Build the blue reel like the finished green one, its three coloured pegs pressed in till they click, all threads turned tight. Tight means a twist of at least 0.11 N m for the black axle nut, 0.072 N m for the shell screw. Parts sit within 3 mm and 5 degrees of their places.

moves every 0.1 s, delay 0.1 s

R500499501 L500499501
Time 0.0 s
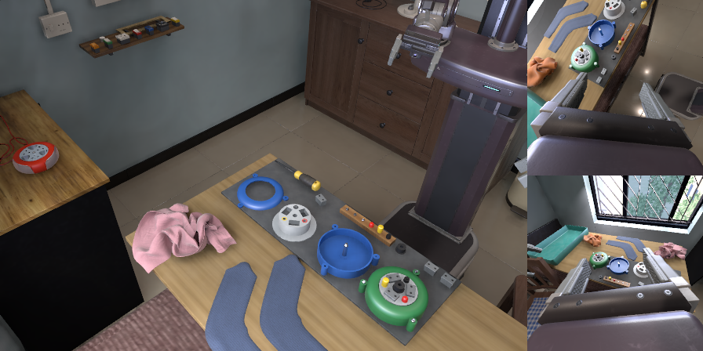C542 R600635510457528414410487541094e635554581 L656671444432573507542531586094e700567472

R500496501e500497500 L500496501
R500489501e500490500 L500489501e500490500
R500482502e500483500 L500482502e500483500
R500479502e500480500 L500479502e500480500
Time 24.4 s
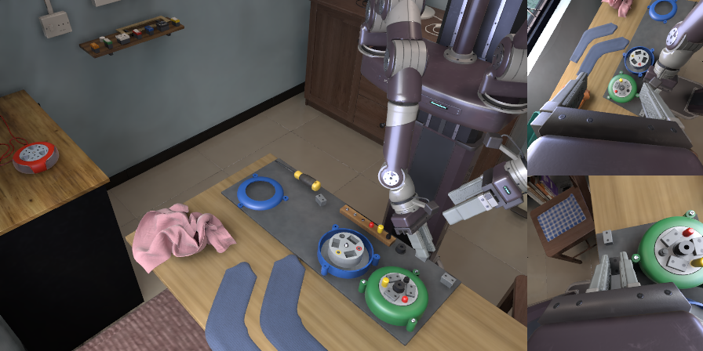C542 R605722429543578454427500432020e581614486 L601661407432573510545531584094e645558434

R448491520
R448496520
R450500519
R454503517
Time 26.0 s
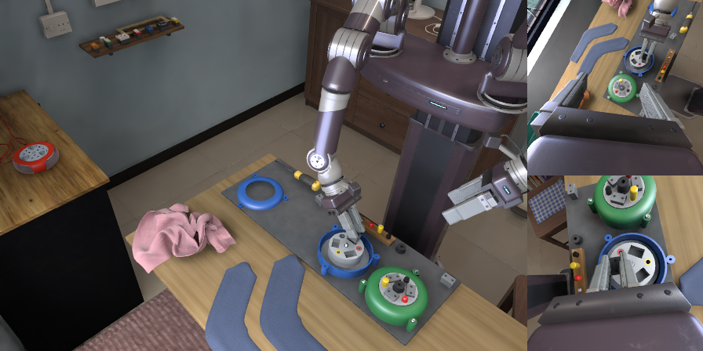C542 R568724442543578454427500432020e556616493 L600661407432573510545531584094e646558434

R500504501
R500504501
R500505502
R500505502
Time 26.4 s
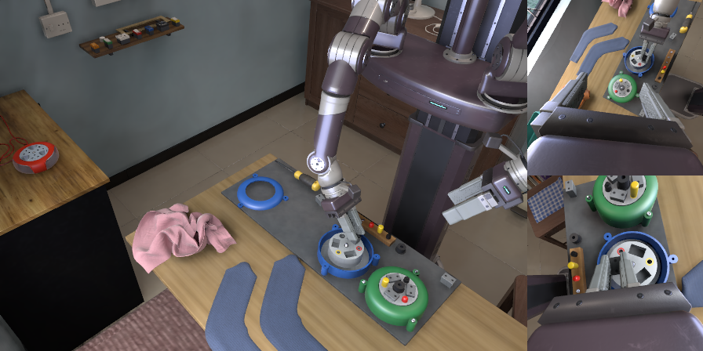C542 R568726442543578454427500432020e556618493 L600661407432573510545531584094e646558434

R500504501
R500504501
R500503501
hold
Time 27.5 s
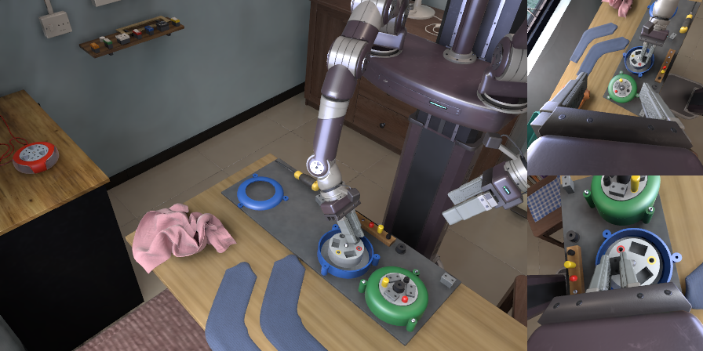C542 R568729442543578454427500432020e556620493 L600661407432573510545531584094e646558434

R500499501500500500510
R500499501500500500507
hold
hold
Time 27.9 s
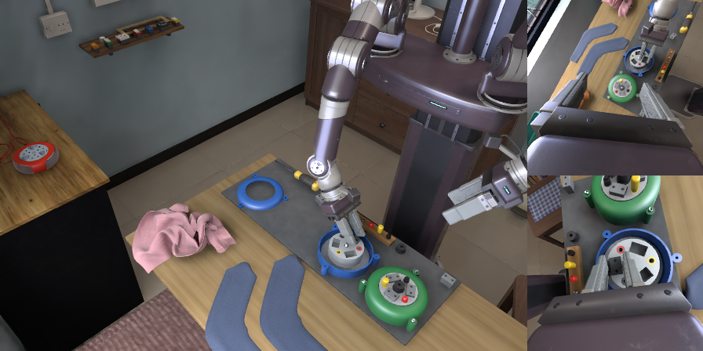C542 R568729442543578455427500432027e556620493 L600661407432573510545531584094e646558434

R500497502 L501502502500498499460
R500489502 L505512504502493498460
R499481505 L511524506505486496460
R495474515500502500500 L517536508508477493485
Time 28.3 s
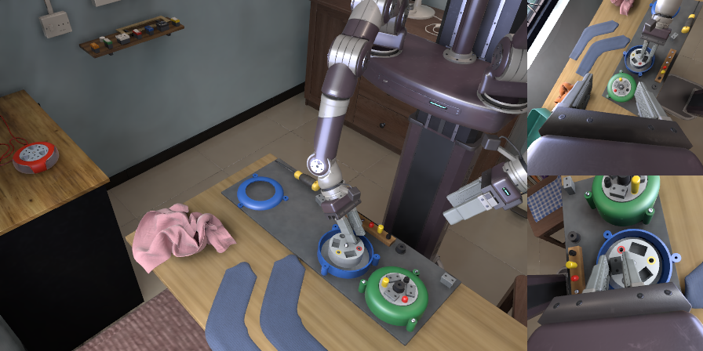C542 R568726442543578454427500432027e556616493 L602665408433574507539527588052e646560432

R490472528500505501500 L521544510509470492500
R485479545501507501500 L524548511509465493500
R482487556501508500500 L526549513509462495500
R480494560501508500500 L526550513508461497500
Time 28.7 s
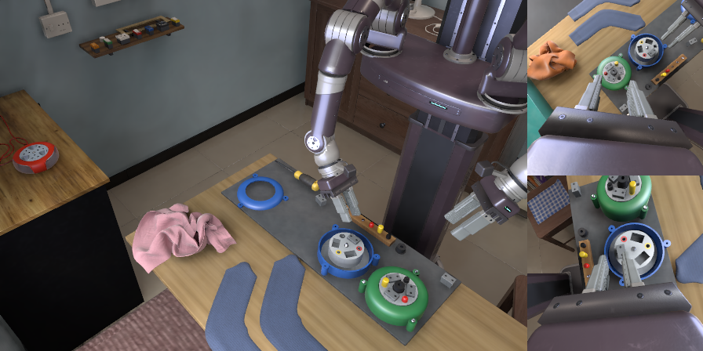C542 R562716457538579451421500438027e551603504 L611686412442581489496511599046e647572426

R480499560501508500500 L526552511507463498500
R480501560501507500500 L525554510505466499500
R481502559501507500500 L523554509502471501500
R482502556501506500500 L519551508501479501500
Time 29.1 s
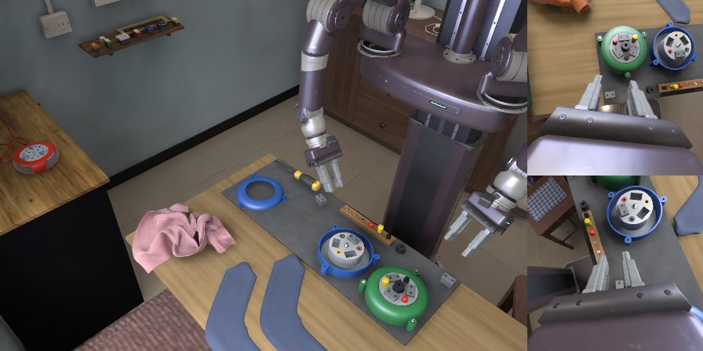C542 R553715484532579447415500448027e540601522 L622709417454584470446501584046e648597419

R485501550501504500500 L514545507500486501500
R488499539500502501500 L509534505499492500500
R492499526500501500500 L505522503
R497499512 L502510501500499500500e503504524
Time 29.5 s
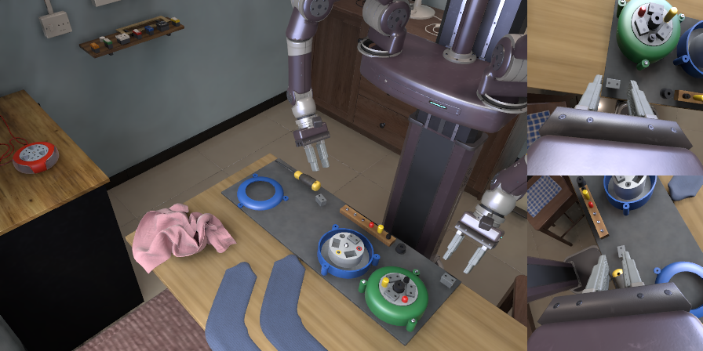C542 R546715503528579445412499453027e534600537 L627727419459583462432500573046e650615419

R500500504501500500500
hold
L501499501
L500500500
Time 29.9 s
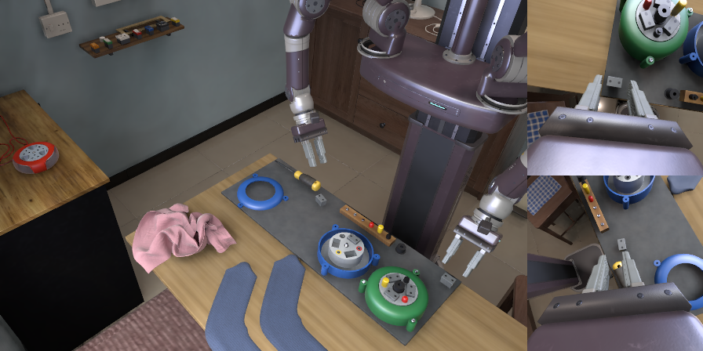C542 R546715505528579446412500453027e534600538 L627729419460583462431500573046e650614425

L499502499
Re499500500 L498503499e497502504
L498503499
L498502499
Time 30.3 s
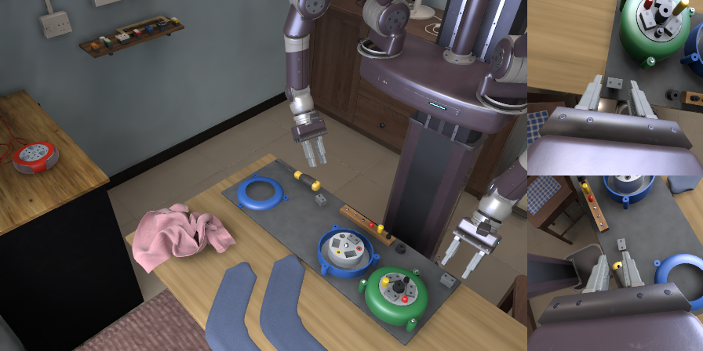C542 R546715504528579446412500453027e534600538 L627730419460583462431500573046e649614425

L498503499
L498503499
L498503499
L498503499500501500500
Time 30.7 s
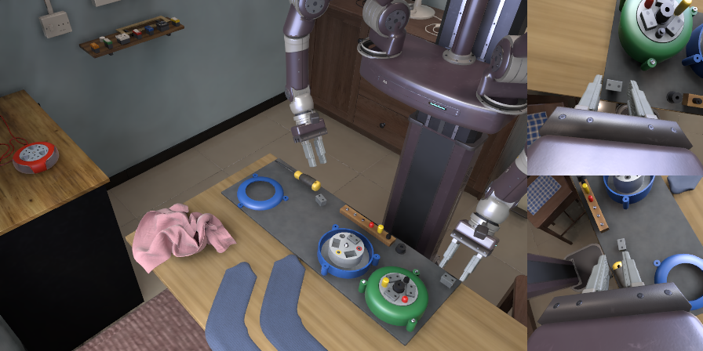C542 R546715504528579446412500453027e534600538 L625732418460583462431500573046e648616425

L498504499
L499504500
L500504500
L500504500
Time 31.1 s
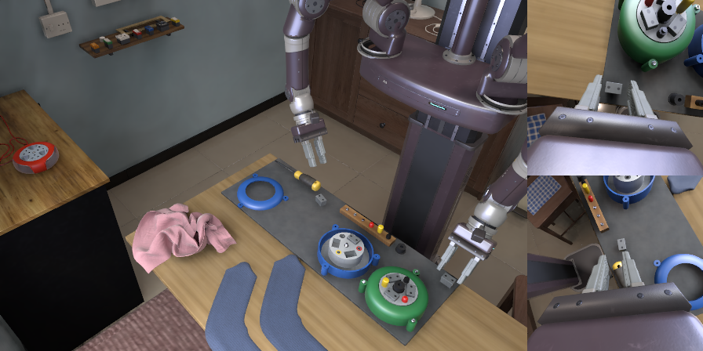C542 R546715505528579446412500453027e534600538 L625734417459583463432500573046e647618425

L499504500
L499504500
L500504500
L500503500
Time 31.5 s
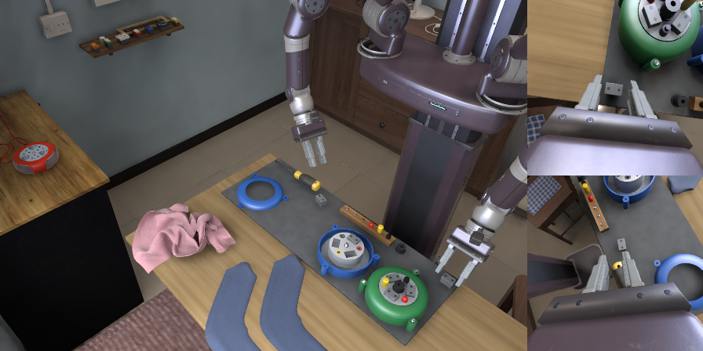C542 R546715504528579446412500453027e534600538 L624736417459583463432500573046e646620425

hold
hold
hold
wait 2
Re499500500 L501499502e503496525
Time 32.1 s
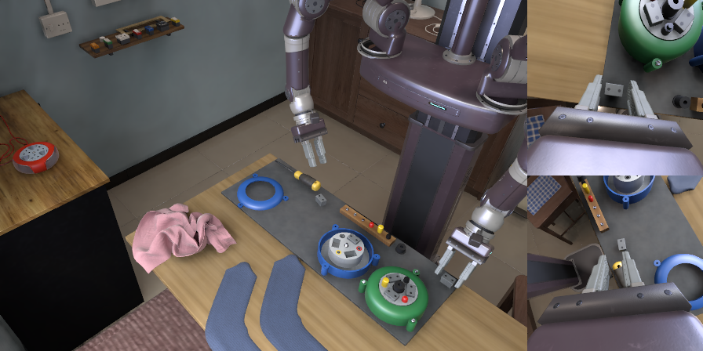C542 R546715505528579446412500453027e534600538 L624737417459583463432500573046e646621425

hold
hold
hold
hold
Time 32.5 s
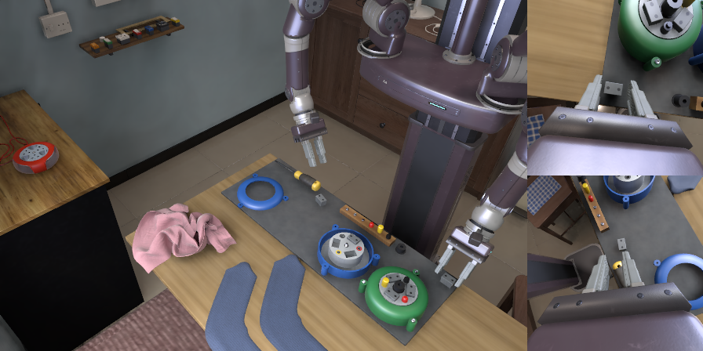C542 R546715505528579446412500453027e533600538 L624737417459583463432500573046e647620431

L501499500500500500476
L501499500
hold
hold
L500498501
